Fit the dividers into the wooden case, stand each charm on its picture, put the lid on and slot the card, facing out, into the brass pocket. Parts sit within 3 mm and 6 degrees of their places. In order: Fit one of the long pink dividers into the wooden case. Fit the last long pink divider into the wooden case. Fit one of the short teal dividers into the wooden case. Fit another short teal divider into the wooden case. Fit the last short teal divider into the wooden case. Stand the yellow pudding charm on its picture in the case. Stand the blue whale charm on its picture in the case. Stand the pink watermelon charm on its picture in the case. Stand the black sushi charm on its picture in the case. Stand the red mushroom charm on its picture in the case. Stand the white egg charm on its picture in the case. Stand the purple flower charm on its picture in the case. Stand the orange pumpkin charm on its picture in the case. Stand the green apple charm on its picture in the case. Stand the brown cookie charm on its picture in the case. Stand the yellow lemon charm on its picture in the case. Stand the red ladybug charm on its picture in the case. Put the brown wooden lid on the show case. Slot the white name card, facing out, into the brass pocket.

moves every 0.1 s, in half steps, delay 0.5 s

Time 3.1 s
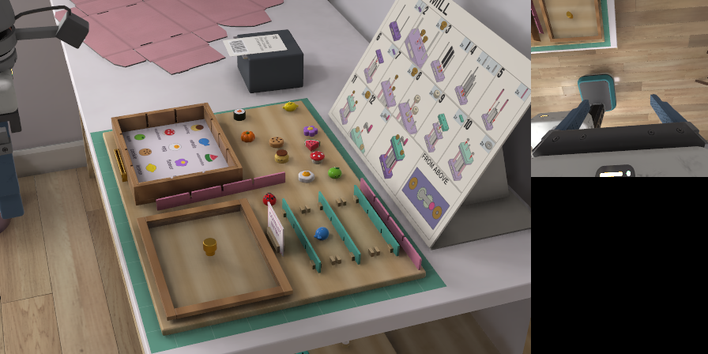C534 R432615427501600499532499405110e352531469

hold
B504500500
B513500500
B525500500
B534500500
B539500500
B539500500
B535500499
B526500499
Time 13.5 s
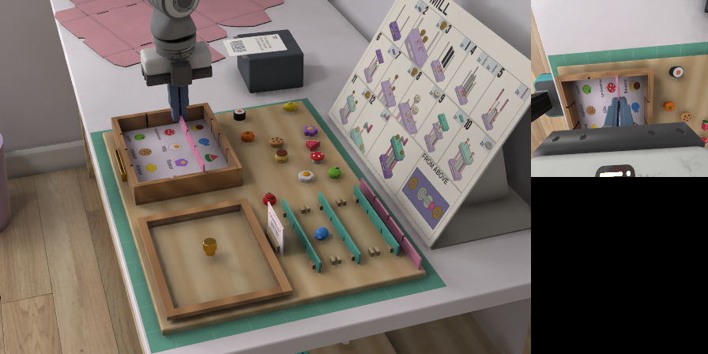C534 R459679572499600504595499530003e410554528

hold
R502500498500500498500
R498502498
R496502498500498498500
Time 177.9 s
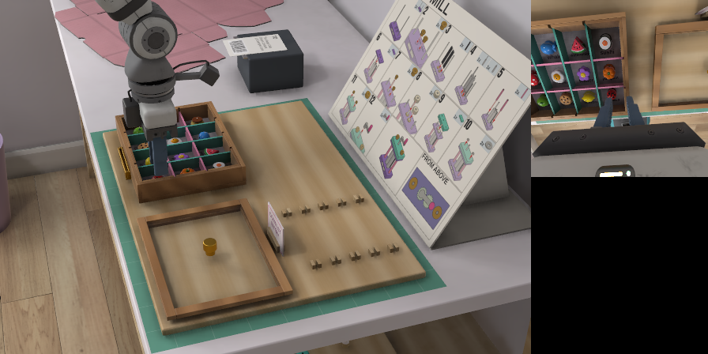C534 R454678531500600500529501404025e407544507

R537500428
R523500458
R510504482
R504506494
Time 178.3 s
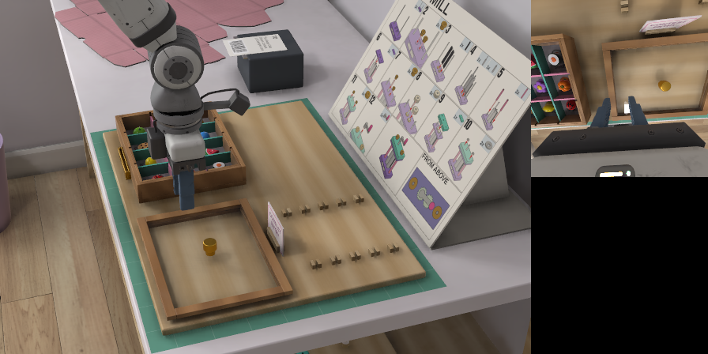C534 R468679506500600501529501404032e413546496

R500506500
hold
hold
hold
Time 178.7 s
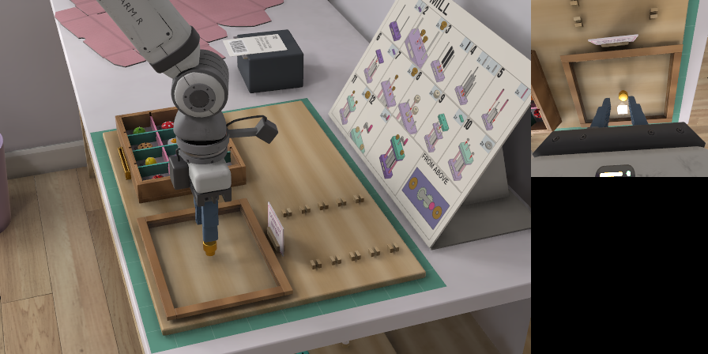C534 R476679490500600501529501404032e418548487

R500514500
R502528498
R502532498
R500526498
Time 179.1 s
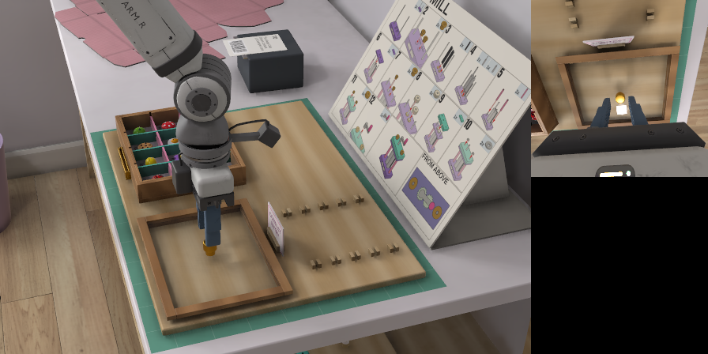C534 R476680489500600500529500404032e419549487

R498516500
R500508500
R500504500
hold
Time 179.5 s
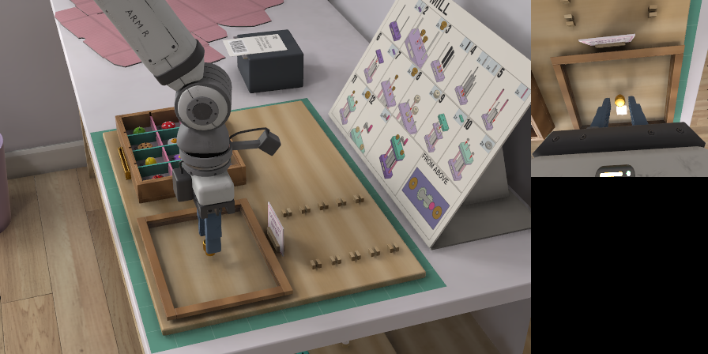C534 R477684489500600500529500404032e421550487

hold
R500500500500500500468
hold
hold
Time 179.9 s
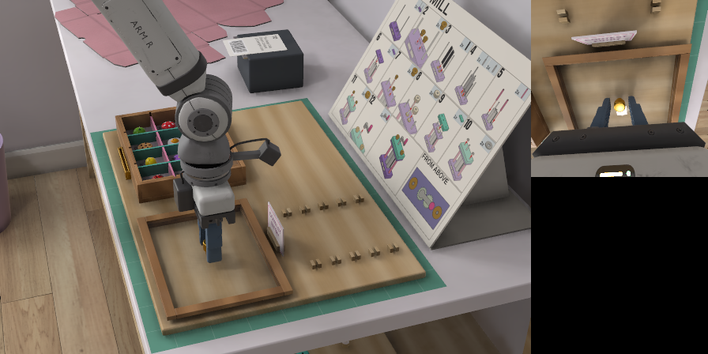C534 R477687489500600500529500404032e423552487

hold
hold
hold
hold
hold
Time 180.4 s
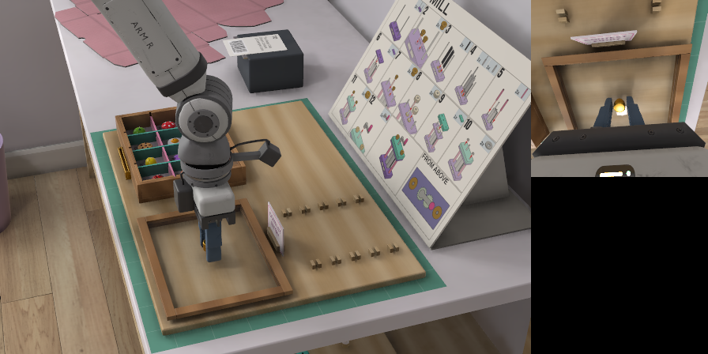C534 R477687489500600500529500404025e423553487

R498484502
R498464506
R494442524
R489430546
R481448576
R475476600500500502500
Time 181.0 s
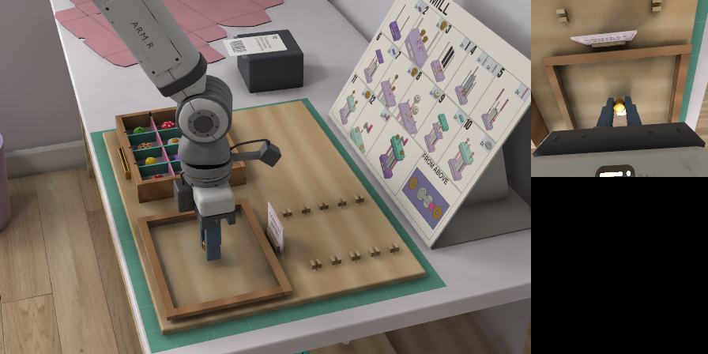C534 R477687489500600500529500404019e424553487

R473496612
R473500614502500502500
R471498614502500502500
R471498614502500502500
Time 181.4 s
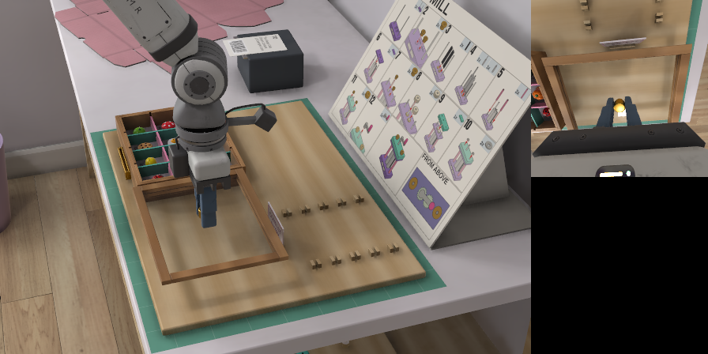C534 R475675496500600500529500404019e416547490

R471500614502500502500
R473500614
R473500608
R477500598502500502500
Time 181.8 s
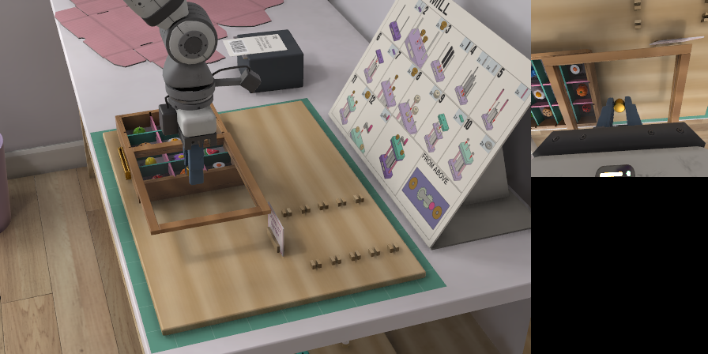C534 R470674517499600500529500404019e411545500

R483500570
R491500540
R496504516
R498508504
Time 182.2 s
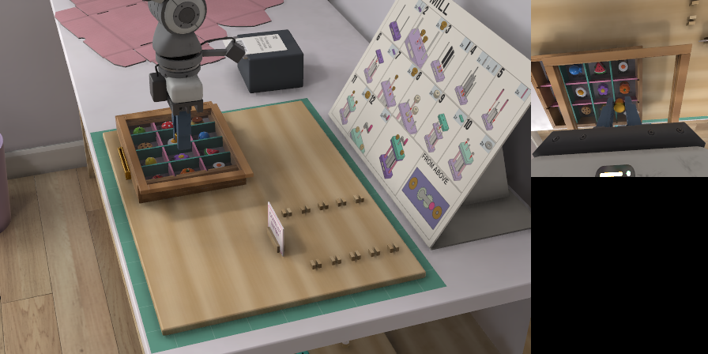C534 R462674544498600500529501404019e409546512

R500508500
R500504500
R500502500
hold
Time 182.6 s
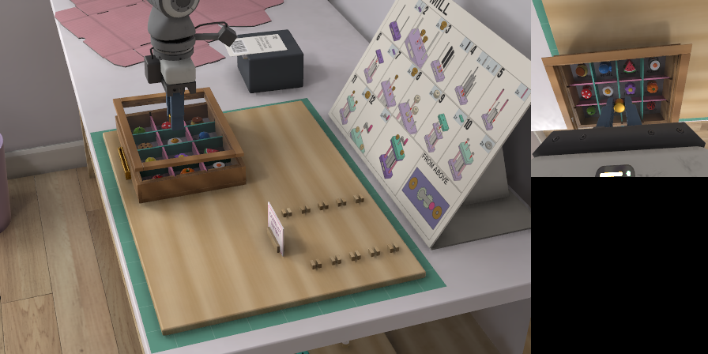C534 R459674557497600501529502404019e408548520

hold
R500498498
hold
hold
